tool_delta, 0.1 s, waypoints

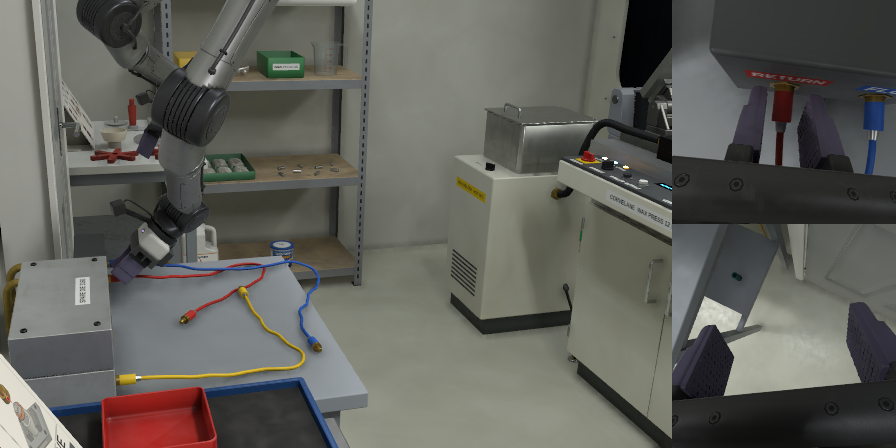R -402 471 1852, -38 81 -45, -77 0 64, 94. L -401 609 1474, -69 70 -18, -25 0 97, 29. Base. Camera 666, 1 32 95, 100 -3 0

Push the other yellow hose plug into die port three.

R500500500500499500500 L501501493500501500504 B500500500
